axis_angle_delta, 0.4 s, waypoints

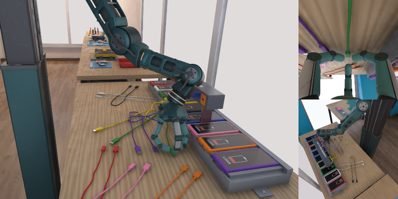R 324 -385 13, -8 -46 -88, 78 -58 23, 22, tips 0 -19 136, 17 10 137, -17 10 136. Base. Camera 61 -925 412, 29 89 -36, 95 -30 4

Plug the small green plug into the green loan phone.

position: 0.1 0.1 -0.5; rotation: 0.01 0.00 1.00 0.5; gripper: 2.2; thumb: 0.0 0.0 0.0; index: 0.0 0.0 -0.1; middle: 0.0 0.1 0.0
